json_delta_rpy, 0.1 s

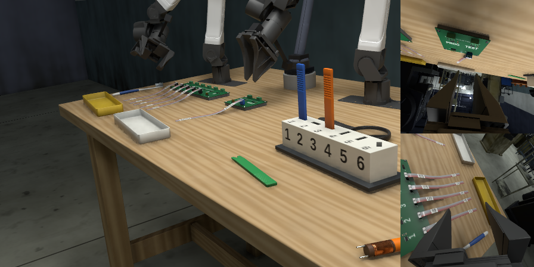R 295 -366 119, 71 44 -55, 70 -38 60, 75. L 243 34 81, 76 -12 -64, 15 99 0, 34. Camera 1161 946 334, -59 -75 -30, -76 64 -10

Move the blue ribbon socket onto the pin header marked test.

{"left": {"position": {"x": -3.3, "y": 0.7, "z": 5.5}, "rotation": {"roll": 0.1, "pitch": -0.1, "yaw": 0.0}}}
